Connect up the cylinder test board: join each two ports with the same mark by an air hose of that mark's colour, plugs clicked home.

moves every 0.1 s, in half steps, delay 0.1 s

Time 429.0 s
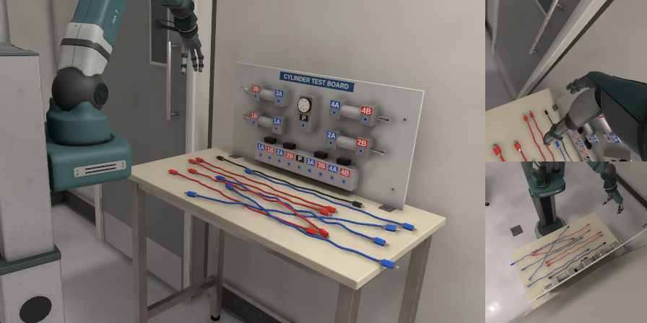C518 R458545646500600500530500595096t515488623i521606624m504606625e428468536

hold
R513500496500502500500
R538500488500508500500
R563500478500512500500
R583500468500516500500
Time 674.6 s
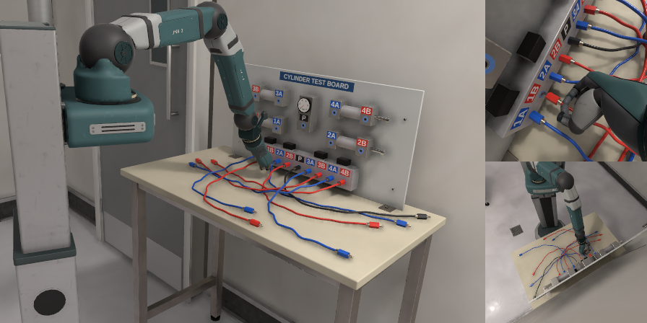C518 R523624639490558581562567460000t518537606i519551608m506545562e479503567

hold
R498496508
R492494500
R488492497
R487490495
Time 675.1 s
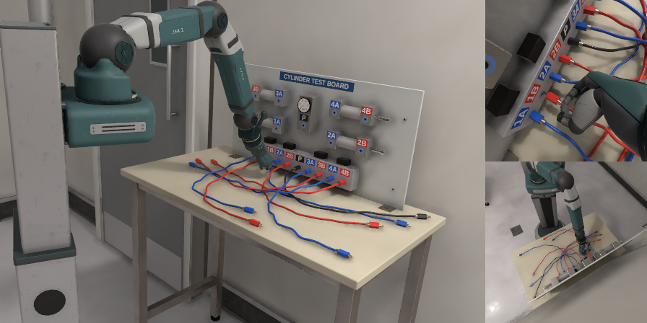C518 R523623638490557581563567460000t518537606i519551608m506545562e479502567

R489494495
Rt503523484i505478481
Rt503520487i505481484m500500499
Rt502516490i504484488m500501498
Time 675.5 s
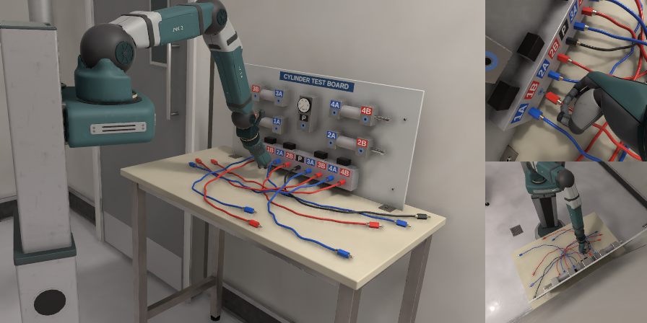C518 R521622637490557581563567461000t518537606i519551608m506545562e479500567

Rt502512493i503487491m500501499
hold
Rt501513493m500499501
hold
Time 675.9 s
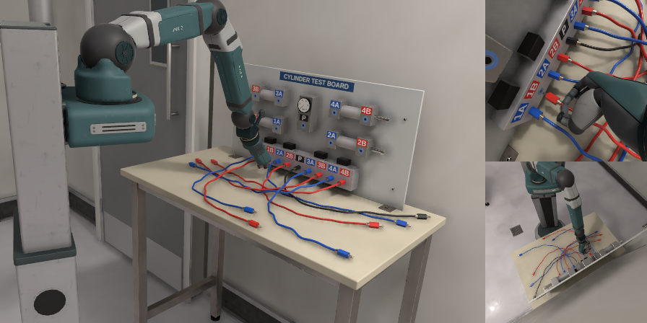C518 R521622637490557581563567461000t518536607i519551609m506546561e479500567

R502502500
R505506505m500500501
R506506508500498498500
R506506508t501514492i503486490
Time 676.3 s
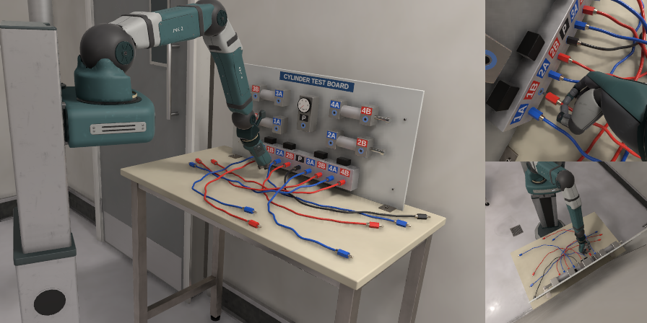C518 R522623638490557581563567461000t518536607i519551609m507545562e479500567

R504506507t502517490i504484488
R504506509t502519488i504482486
R506504510t503521486i505480483
R506500510t503523484i505479481
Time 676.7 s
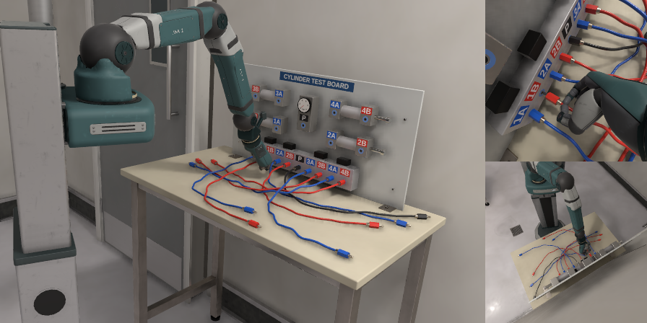C518 R523624639490557581563567461000t518537607i519551609m507545562e479502567

R505496512t504525482i506477479
hold
hold
R499494506
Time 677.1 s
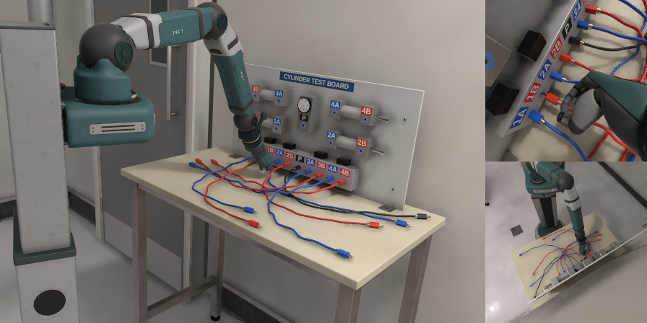C518 R523624639490558581563567461000t518537606i519550608m507545562e479503567

R492490500
R487490495
R485490492
hold
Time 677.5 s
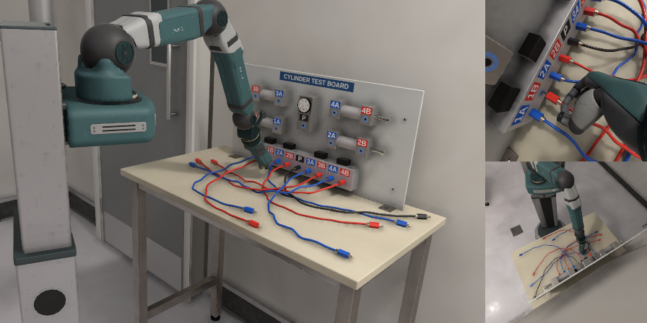C518 R522623638490557581564567461000t518537606i519551608m507545562e479501567

R496496499
Rt503522486i505480483
Rt502518489i504483487m500501498
Rt501514492i503486490
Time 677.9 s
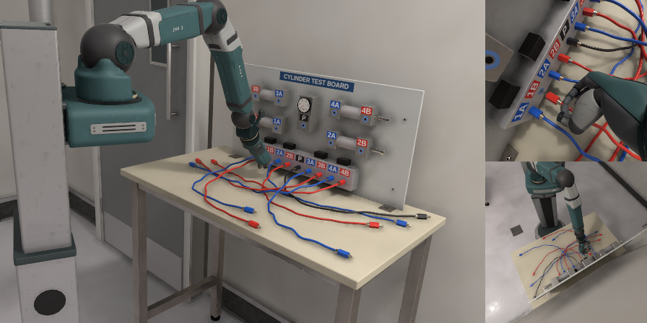C518 R521622637489557581564567461000t518537606i519551608m507545562e479499567

Rt501513493i503487491m500500499
Rm500500501
hold
R500498498m500500501
R504494499
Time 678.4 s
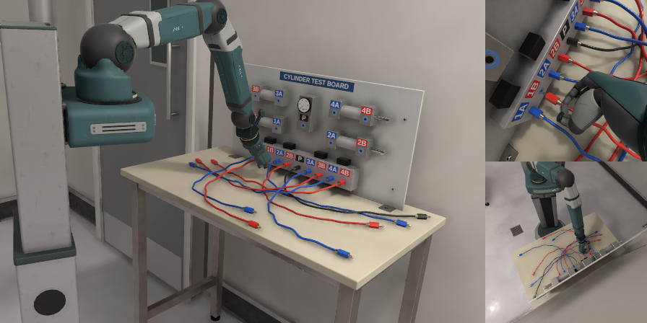C518 R521622637489557581564567461000t518536607i519551609m507546561e478499567

R506496501
R505500503
R505506505t501515491i503486489
R506506508500498498500t502517489i504484487m500500501
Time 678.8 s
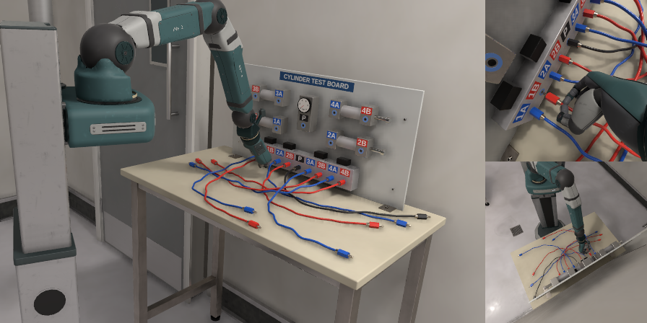C518 R522622638489557581564567461000t518536607i519551609m507546562e479499567

R506506508t502520488i504482485
R506506510t503522486i505480483
R506504510t503524483i505478480
R505498512t504525482i506477479
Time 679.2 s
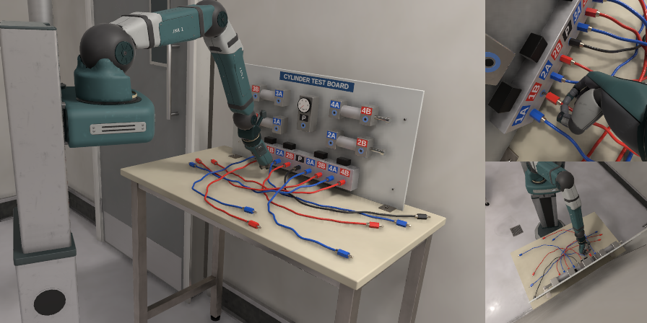C518 R523623639490557581564566462000t518537607i519551609m507545563e479501567

R505496512
hold
hold
R499500506
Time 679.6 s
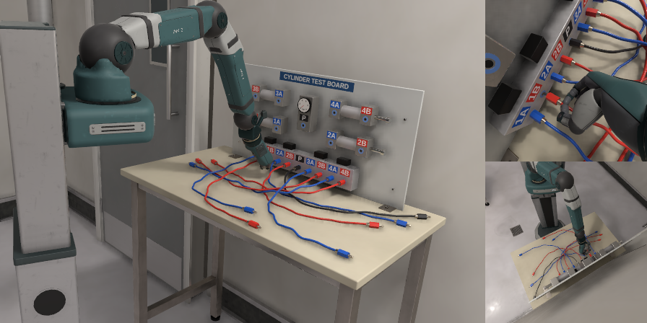C518 R523623639490557581564566461000t518537606i519551608m507545563e479502567

R492500500
R487498495
R485494492
R487496493
